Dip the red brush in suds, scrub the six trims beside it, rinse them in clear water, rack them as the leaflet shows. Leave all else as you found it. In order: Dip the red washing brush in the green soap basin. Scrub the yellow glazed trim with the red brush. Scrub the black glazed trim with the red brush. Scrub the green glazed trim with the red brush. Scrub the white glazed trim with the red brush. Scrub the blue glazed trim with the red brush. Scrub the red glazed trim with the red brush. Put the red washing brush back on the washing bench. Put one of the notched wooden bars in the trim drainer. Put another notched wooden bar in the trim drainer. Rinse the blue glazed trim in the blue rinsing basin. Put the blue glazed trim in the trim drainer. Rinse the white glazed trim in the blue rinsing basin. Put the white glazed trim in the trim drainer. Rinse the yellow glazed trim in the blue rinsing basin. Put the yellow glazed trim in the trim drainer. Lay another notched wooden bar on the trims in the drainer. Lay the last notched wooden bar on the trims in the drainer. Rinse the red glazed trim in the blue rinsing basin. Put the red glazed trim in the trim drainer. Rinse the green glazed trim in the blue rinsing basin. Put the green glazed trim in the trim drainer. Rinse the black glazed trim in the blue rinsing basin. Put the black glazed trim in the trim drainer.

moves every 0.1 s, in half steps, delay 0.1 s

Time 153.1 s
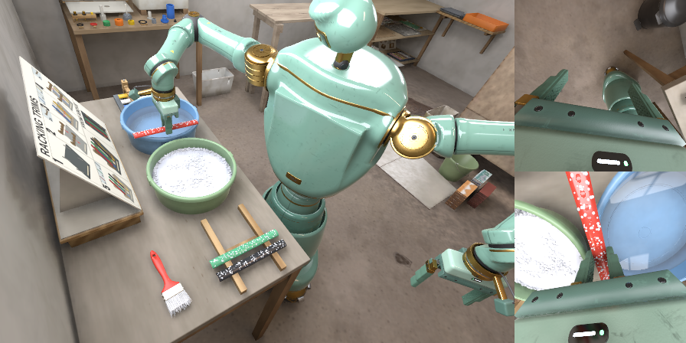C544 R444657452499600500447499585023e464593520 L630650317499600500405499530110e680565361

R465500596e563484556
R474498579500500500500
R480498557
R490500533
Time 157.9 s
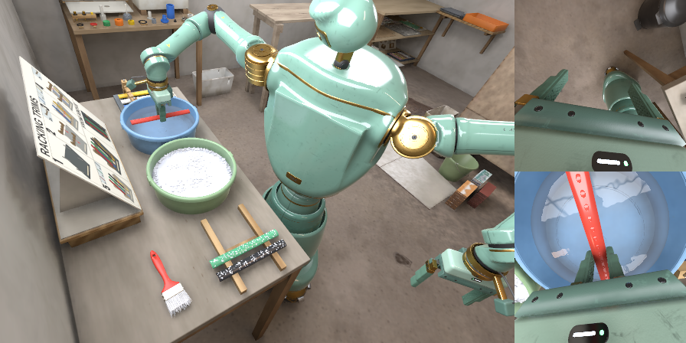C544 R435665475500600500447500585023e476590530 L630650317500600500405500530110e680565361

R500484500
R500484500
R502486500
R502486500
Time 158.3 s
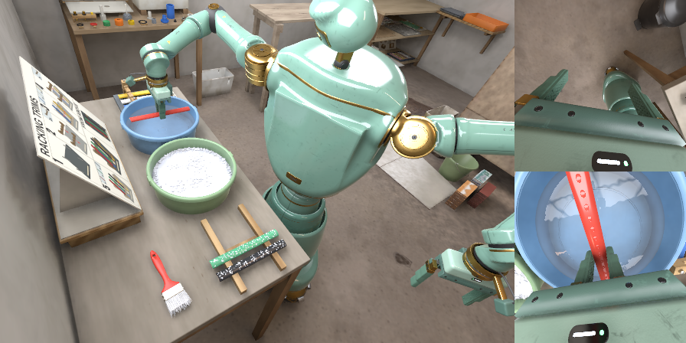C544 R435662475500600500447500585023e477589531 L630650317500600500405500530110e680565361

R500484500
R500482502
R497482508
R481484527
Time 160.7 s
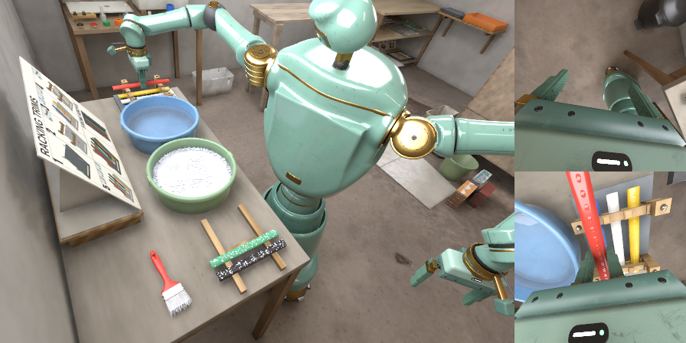C544 R408658515500600500447500585023e477588530 L630650317500600500405500530110e680565361

hold
hold
hold
R514518511
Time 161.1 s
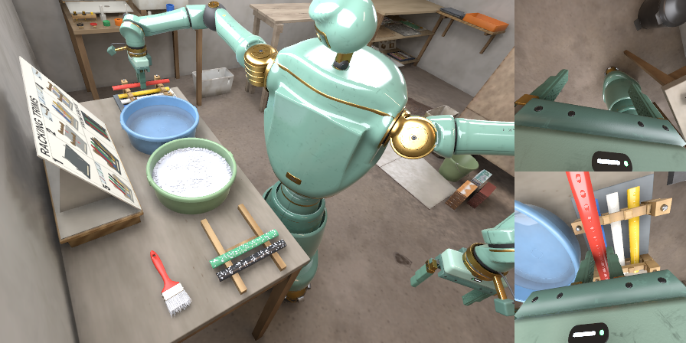C544 R408658515500600500447500585023e477588530 L630650317500600500405500530110e680565361

R527536519502500498500
R525548519e512514510
R518554511500500498500e503520505
R509546506
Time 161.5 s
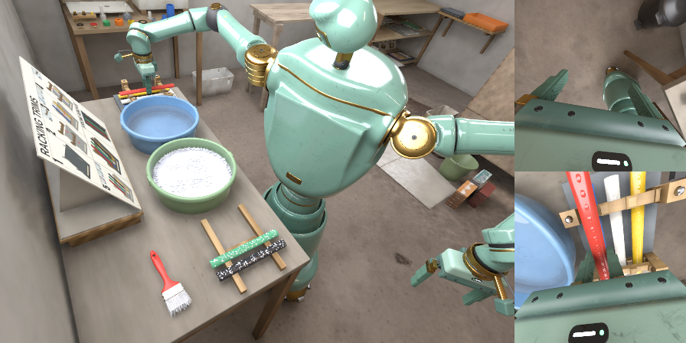C544 R413668518501600501447500585023e479590532 L630650317499600500405500530110e680565361

R502532502
R500516502
hold
hold
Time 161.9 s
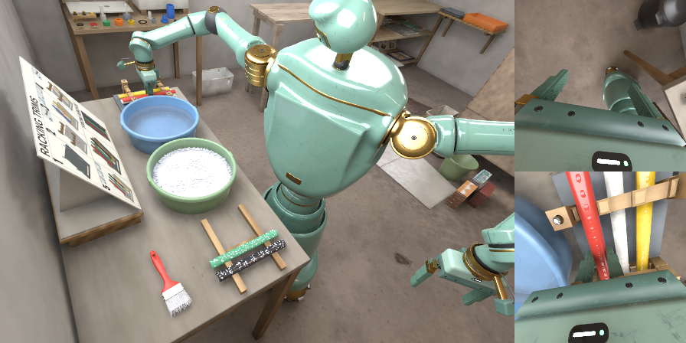C544 R413672518501600501447500585023e478592532 L630650317500600500405500530110e680565361

hold
R500500500500500500514
R500500500500500500509
hold
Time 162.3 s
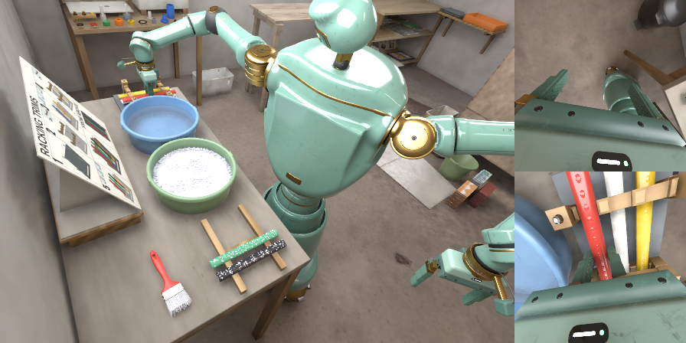C544 R413672518501600501447500585035e478592532 L630650317500600500405500530110e680565361

hold
hold
hold
R500472500
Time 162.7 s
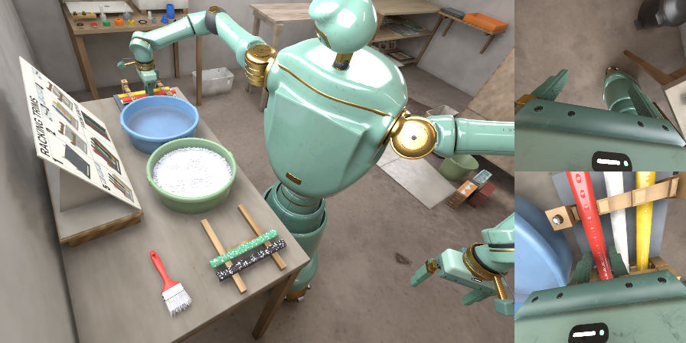C544 R413672518501600501447500585032e478592532 L630650317500600500405500530110e680565361

R503444496
R509430485
R512430468e515482507
R521456437
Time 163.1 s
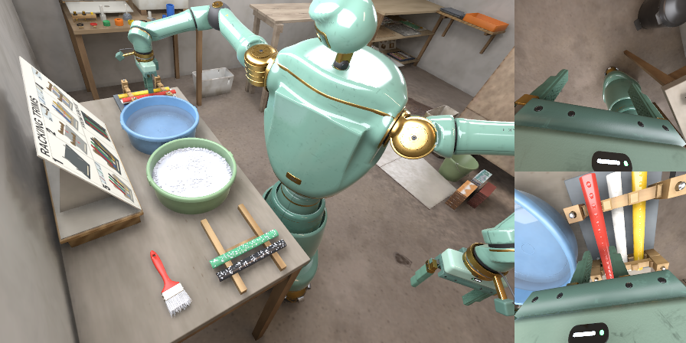C544 R414659515501600501447499585032e481587533 L630650317500600500405500530110e680565361

R529484412
R534498398
R536500397
R538500399e478512488
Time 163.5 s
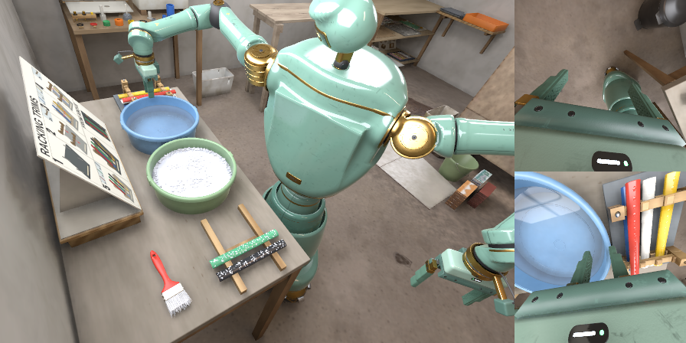C544 R422657492501600501447499585032e479586532 L630650317500600500405500530110e680565361

R538500397e470516483
R540500397e467516480
R542500400
R543498402
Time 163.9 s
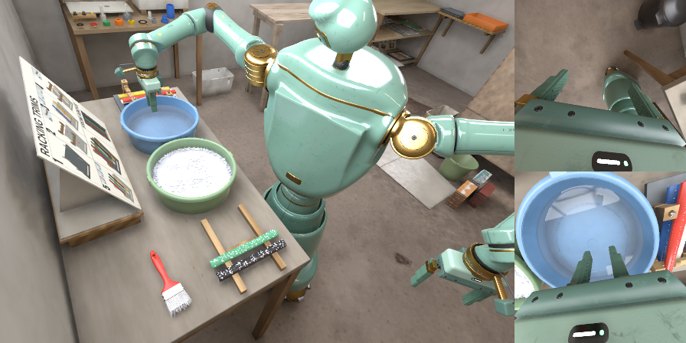C544 R429657472500600501447499585032e472590527 L630650317500600500405500530110e680565361

R543500402
R545500402
R549500403
R551500403
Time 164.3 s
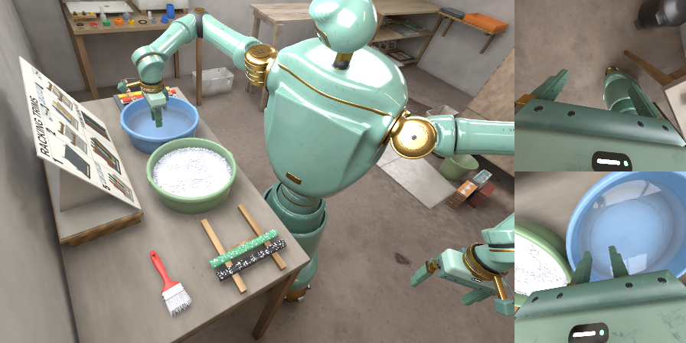C544 R439657451501600501447499585032e461593518 L630650317500600500405500530110e680565361

R553498406
R553498406
R552500408
R552500408
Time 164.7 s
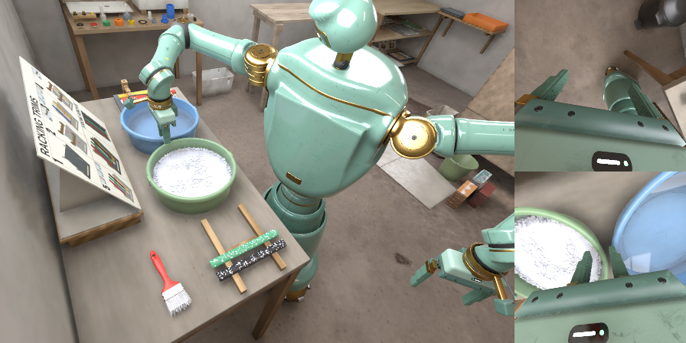C544 R451657428501600501447499585032e450599502 L630650317500600500405500530110e680565361

R553498406e460522402
R553498406e467518397
R554498408e474514392
R556500410e484520390
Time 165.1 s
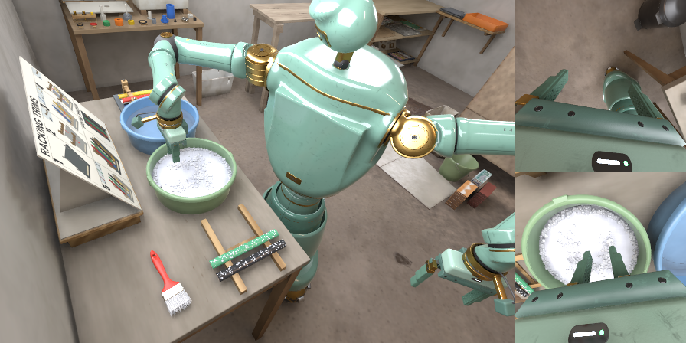C544 R461657410501600501447500585032e443604479 L630650317500600500405500530110e680565361

R556500410e493518389
R560500411
R560498411
R560498411
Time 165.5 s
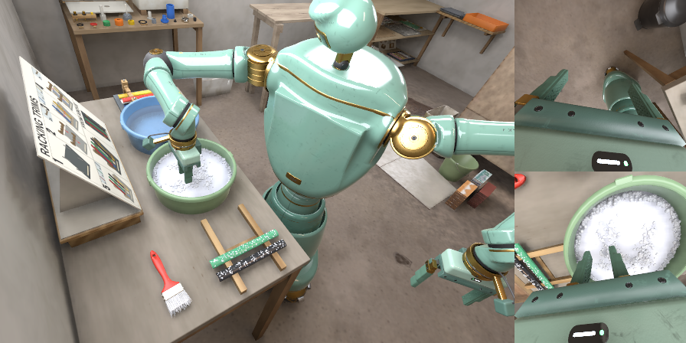C544 R473657390501600501447500585032e442607454 L630650317500600500405500530110e680565361

R562500413
R564500414
R566498414498500502500
R568498414
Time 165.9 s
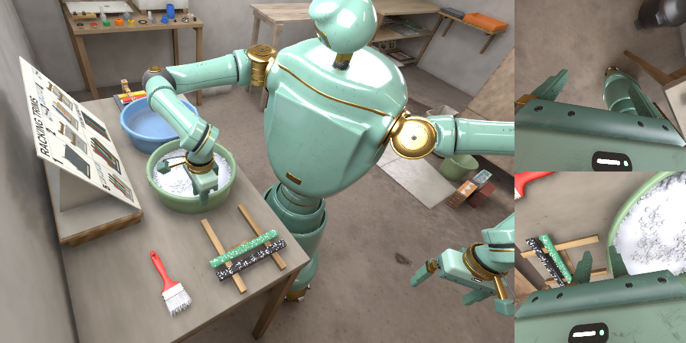C544 R487657371500600501447499585032e449608432 L630650317500600500405500530110e680565361

R567500416
R567500418
R565500420
R554500434
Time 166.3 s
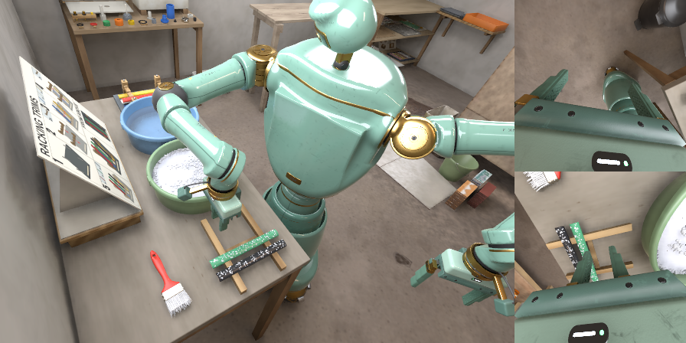C544 R503657351500600501447499585032e462607413 L630650317500600500405500530110e680565361

R541498452
R521498475
hold
hold
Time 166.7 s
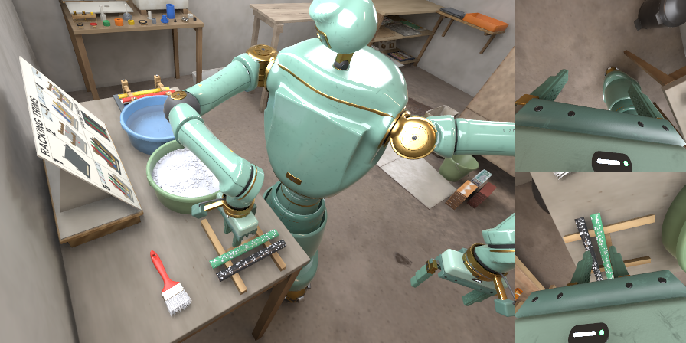C544 R507657347500600501447499585032e468607407 L630650317500600500405500530110e680565361

hold
hold
hold
hold
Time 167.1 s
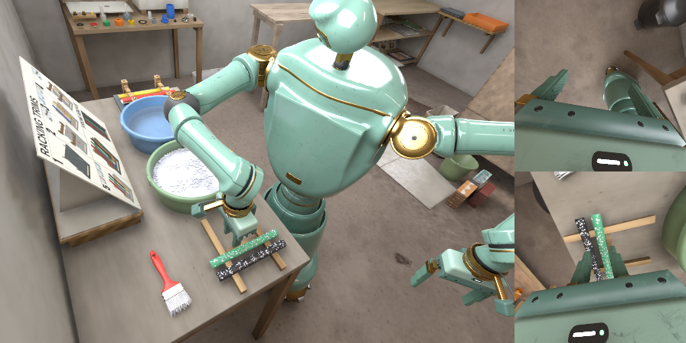C544 R507657347500600500447500585032e468607407 L630650317500600500405500530110e680565361

R513520508
R527540519
R542560528
R548570530e513560506
